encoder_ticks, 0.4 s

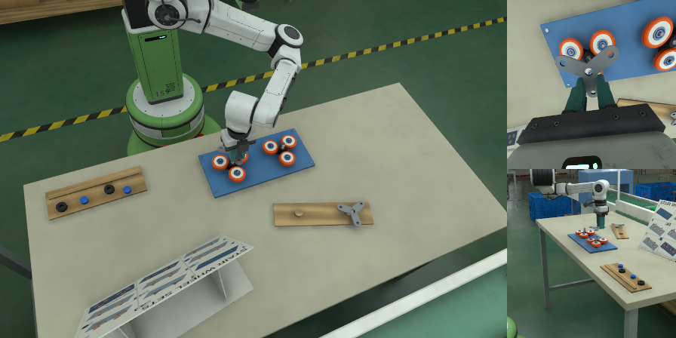R joints -76 71 92 118 -72 -97 -42, 678 87 122, 0 0 -100, 1 100 0, 23. Torso joints 461. Base. Camera 1234 -176 1041, -45 27 -85, 39 92 8
1189,2852,3100,3396,1231,947,1574,23,461,0,0,2048

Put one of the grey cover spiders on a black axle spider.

1183,2843,3132,3391,1253,969,1569,0,461,0,0,2048
